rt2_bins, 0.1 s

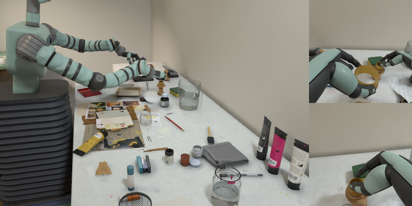R 730 -1 99, 30 70 -65, 92 -39 0, 6, tips 13 26 104, 13 52 106, 5 36 63. L 601 107 173, 19 -74 -64, -97 -25 0, 28, tips 14 -12 104, 14 -66 105, 5 -37 53. Base. Camera 293 -1496 575, 24 90 -37, 97 -26 0

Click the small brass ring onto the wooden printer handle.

0 128 128 126 128 128 128 238 128 128 128 128 128 128 128 128 128 128 128 128 128 128 128 215 128 128 128 128 128 128 128 128 128 128 128 128
